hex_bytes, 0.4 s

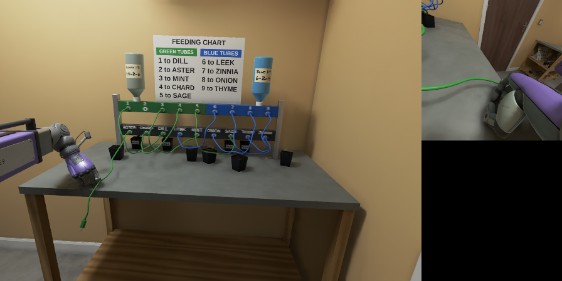R -418 405 764, 26 93 26, 70 0 -72, 0, tips 18 37 104, 19 59 104, 6 37 87, -9 31 79, -18 32 70. Base. Camera 402, 1 28 96, 100 -3 0

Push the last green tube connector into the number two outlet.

9EFA1B8C878B7F8922FFF800800800800800800800800800800800800800800800800800800
